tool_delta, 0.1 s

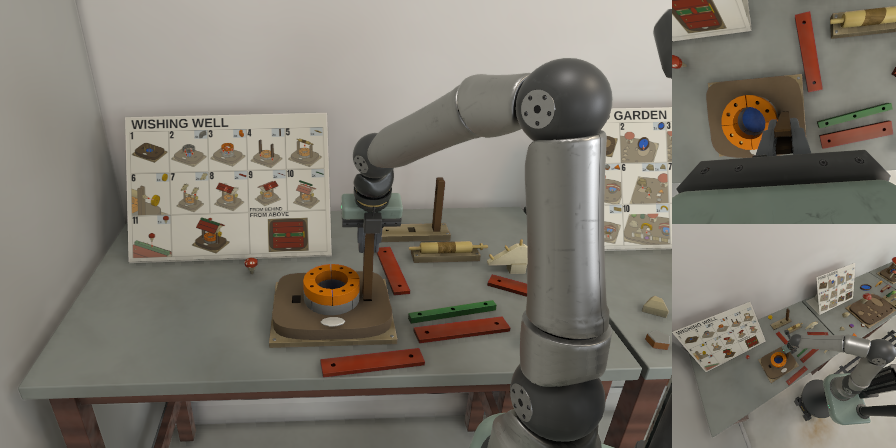R 62 549 909, -2 96 26, 100 1 3, 17. Camera 1611, 0 48 88, 100 1 0

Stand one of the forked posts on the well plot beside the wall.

R499500505500500500489
